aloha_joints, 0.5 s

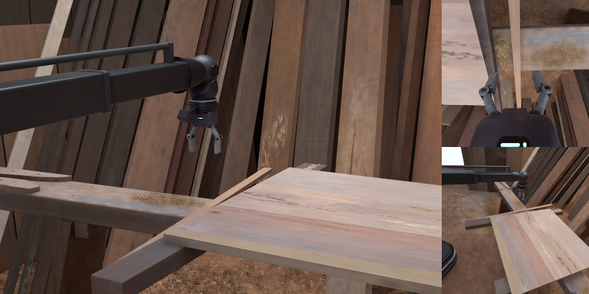R joints -38 267 245 0 -90 -8, 826 618 160, 0 0 -100, -72 69 0, 56. Torso joints 546. Camera 358 -960 541, 30 93 -22, 95 -31 -2
[-0.672, 0.267, 0.245, 0.002, -1.571, -0.139, 0.80, 0.546]

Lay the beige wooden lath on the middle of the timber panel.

[-0.672, 0.267, 0.245, 0.002, -1.572, -0.139, 0.80, 0.488]
